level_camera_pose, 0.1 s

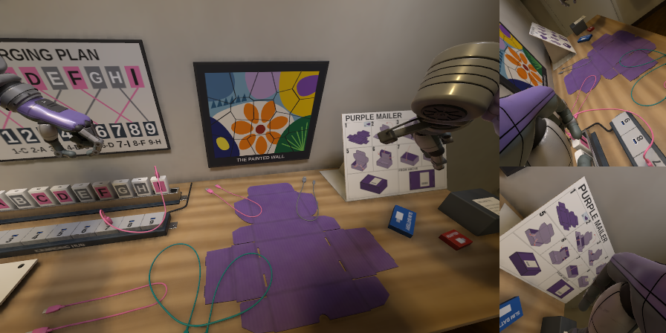R 386 188 326, 60 80 -8, 27 -11 96, 14, tips 15 27 124, 15 67 126, 6 44 74, -10 40 66. L -404 217 379, 0 100 0, -98 0 -18, 12, tips 18 -28 107, 18 -66 107, 6 -43 74, -10 -40 66. Base. Head 0 33. Camera 441, 0 54 84, 100 0 0
R597547332560580492527489596014t500500500i500500500m500500500r500500500 L399554345500600500402500482012t500500500i500500500m500500500r500500500 B500500500 E500500

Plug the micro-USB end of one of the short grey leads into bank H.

Ri501500500 Lt500500499 B503487495
